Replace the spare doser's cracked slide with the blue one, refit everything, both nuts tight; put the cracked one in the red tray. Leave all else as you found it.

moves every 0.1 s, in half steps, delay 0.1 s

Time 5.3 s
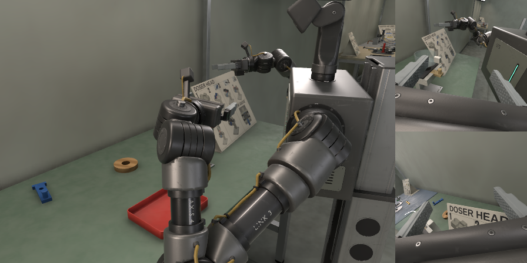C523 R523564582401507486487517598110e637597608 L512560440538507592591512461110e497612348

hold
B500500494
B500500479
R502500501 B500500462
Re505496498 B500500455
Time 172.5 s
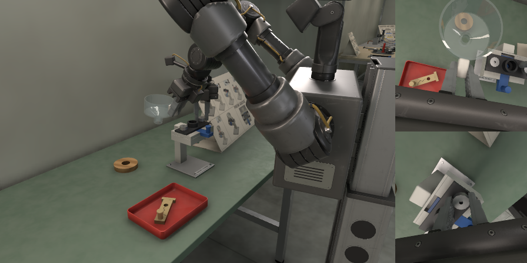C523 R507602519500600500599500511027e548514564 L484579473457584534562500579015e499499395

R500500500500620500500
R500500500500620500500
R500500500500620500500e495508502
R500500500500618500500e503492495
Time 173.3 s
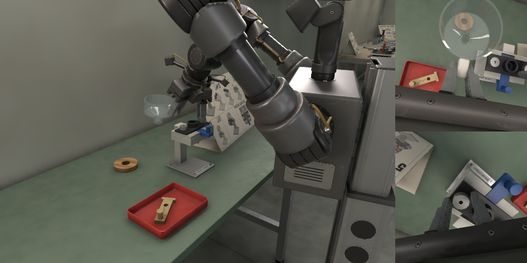C523 R507602519500600500521500402035e546517566 L484579473457584534562500579015e499499395

hold
hold
hold
R500500500500452500500e506488494
R500500500500406500500
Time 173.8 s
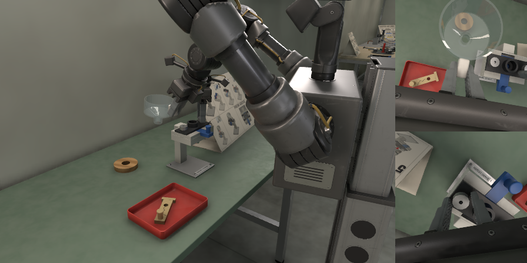C523 R507602519500600500520500402035e546517566 L484579473457584534562500579015e499499395

R502498501500382500500
R502500501500382500500e508486490
R500500500500382500500
R500500500500382500500
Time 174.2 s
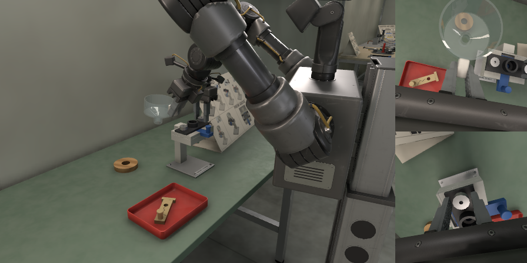C523 R507602519500600500580500440035e548514564 L484579473457584534562500579015e499499395

R501500498500382500500e509484489
R500500500500380500500
R500498500500380500500
R500498500500380500500e509484489
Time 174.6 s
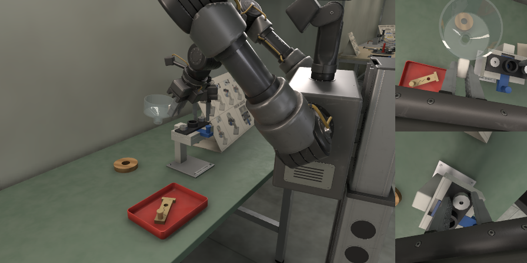C523 R507602519500600500598500519035e549511562 L484579473457584534562500579015e499499395

R500500500499382502500
R501500498499380502500
R500500500500380500500e509484487
R500500500500382500500
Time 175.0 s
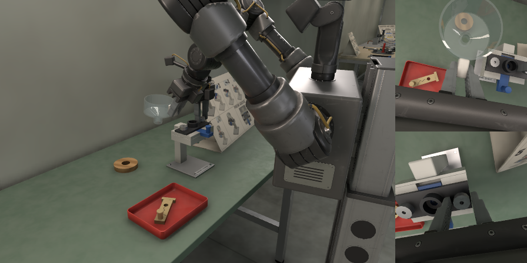C523 R507602519500600500552500586035e551509560 L484579473457584534562500579015e499499395

R500498500500382500500
R501500498500380500500e508484486
R500500500500380500500
R500498500500382500500
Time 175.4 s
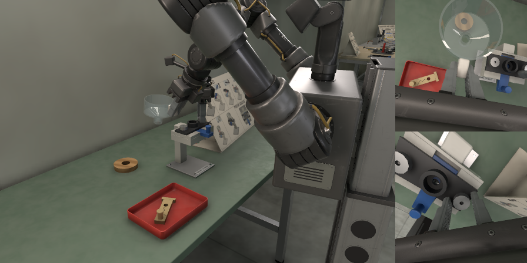C523 R507602519500600500471500596035e552506557 L484579473457584534562500579015e499499395

R500498500500382500500e510484485
R500500500500382500500
R500500500498380499500
R502500501498380499500e509486484
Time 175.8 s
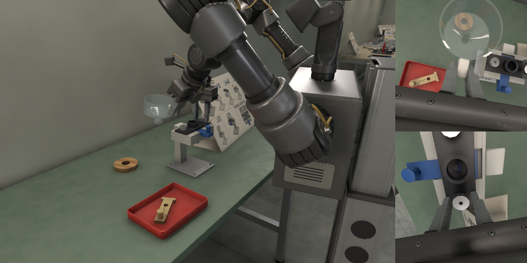C523 R507602519500600501410500543035e554503554 L484579473457584534562500579015e499499395

R500500500500380500500
R502500501500380500500e501498498
R500498500500382500500
R499500502498390499500
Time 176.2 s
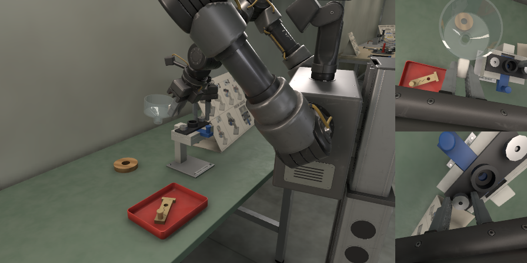C523 R507602519500600501408500461035e555501551 L484579473457584534562500579015e499499395

R500500500500428500500
hold
R501498498500494500500
R500500500500500500481
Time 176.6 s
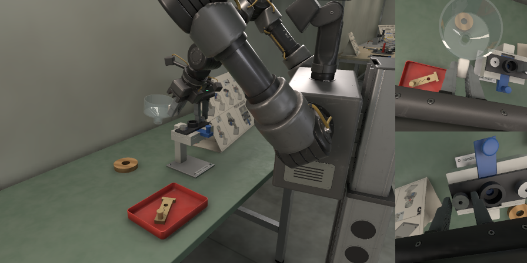C523 R507602519500600500440500420035e555500551 L484579473457584534562500579015e499499395

hold
hold
hold
hold
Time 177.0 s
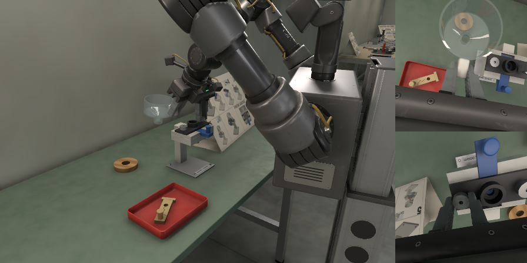C523 R507602519500600500440500420026e555500550 L484579473457584534562500579015e499499395

hold
R501500498500546500500
R501500498500592500500
R501500498500618500500e495512518
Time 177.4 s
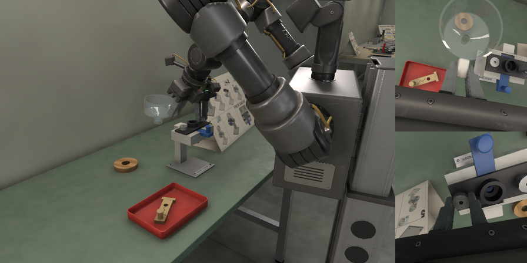C523 R507602519500600501425501434025e555500551 L484579473457584534562500579015e499499395

R501500498500620500500
R499500497500620500500
R499500497500620500500e493512517
R499500497500620500500
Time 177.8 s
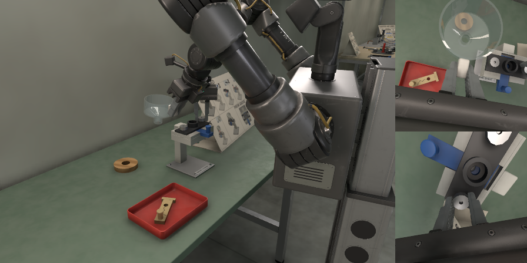C523 R507602519501600500401501511025e553503555 L484579473457584534562500579015e499499395

R498500499500620500500
R498500499500620500500
R498500499500618500500e493512512
R498500499500620500500
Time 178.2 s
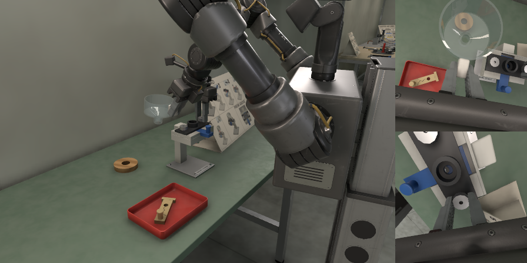C523 R507602519500600500441500581025e552506558 L484579473457584534562500579015e499499395

R498500499500620500500
R498500499500620500500
R498500499500620500500e493512508
R498500499500618500500
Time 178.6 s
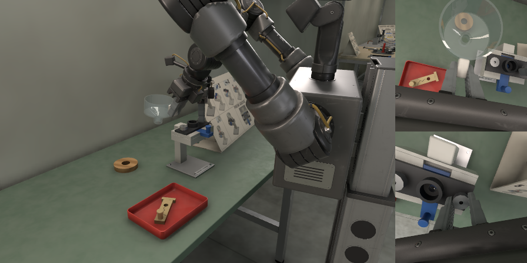C523 R507602519500600499521501598025e550509561 L484579473457584534562500579015e499499395

R498500499501620498500
R498500499501620498500
R498500499500618500500e493512505
R498500499500618500500
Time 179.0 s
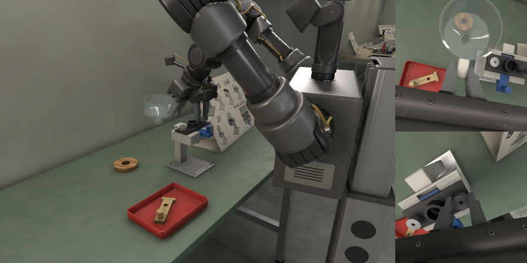C523 R507602519500600500587500550025e549512563 L484579473457584534562500579015e499499395

R500500500500620500500
R500500500501620498500
R500500500501620498500e493512505
R500500500500620500500
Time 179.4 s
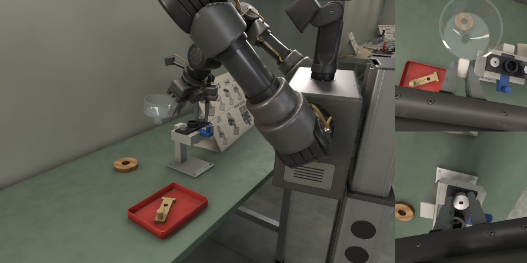C523 R507602519500600500595500469025e547515565 L484579473457584534562500579015e499499395

R500500500500620500500
R500500500500620500500e493512505
R500500500500612500510e501492494
R500500500500572500500
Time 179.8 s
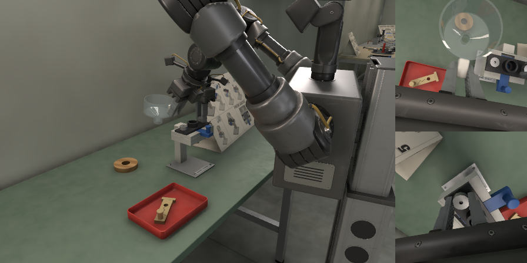C523 R507602519500600500541500409025e546518566 L484579473457584534562500579015e499499395

hold
hold
R500500500500500500500
hold
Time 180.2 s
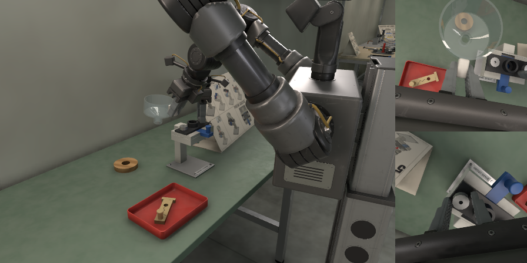C523 R507602519500600500520500402035e546517566 L484579473457584534562500579015e499499395

hold
R500500500500454500500e507488492
R500500500500406500500
R500500500500382500500
R500500500500382500500e508486490
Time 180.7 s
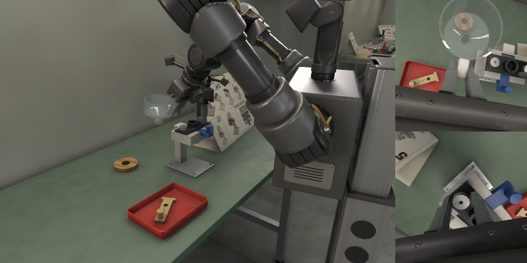C523 R507602519500600500549500413035e547515564 L484579473457584534562500579015e499499395

R500500500500382500500
R500498500500380500500
R503498499500380500500e508484490
R500498500500382500500
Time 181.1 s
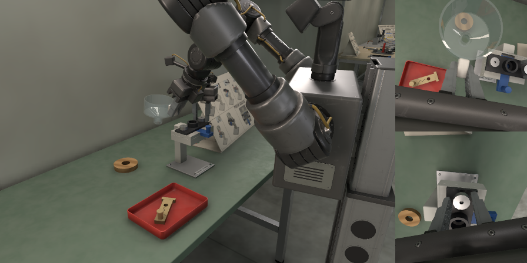C523 R507602519500600500597500477035e549513563 L484579473457584534562500579015e499499395

R500500500500382500500
R500500500500380500500e509484489
R500500500499380502500
R500498500499382502500
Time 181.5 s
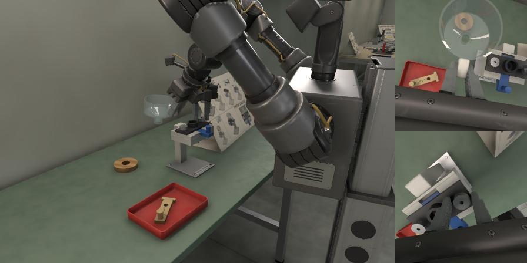C523 R507602519500600500582500557035e550509561 L484579473457584534562500579015e499499395

R502500501500380500500e509484487
R500498500500380500500
R500498500500382500500
R500500500500382500500e509486484
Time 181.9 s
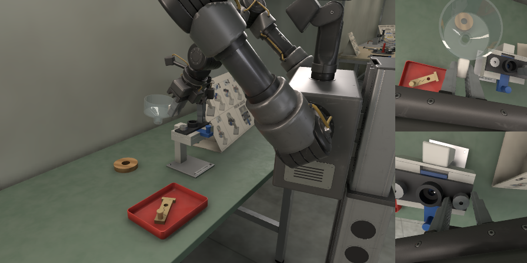C523 R507602519500600500513500599035e552506558 L484579473457584534562500579015e499499395

R500500500500380500500
R500500500500380500500
R500498500500382500500e509484484
R500500500500380500500
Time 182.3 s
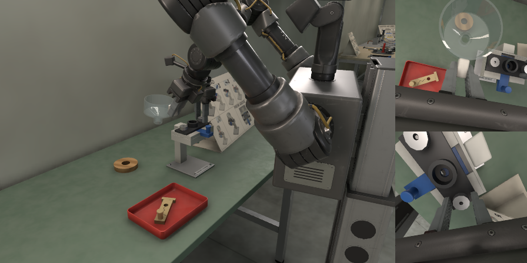C523 R507602519500600500435500576035e553504555 L484579473457584534562500579015e499499395

R500500500498380499500
R501498498498380499500e509486484
R502498501500380500500e505494496
R502500501500382500500
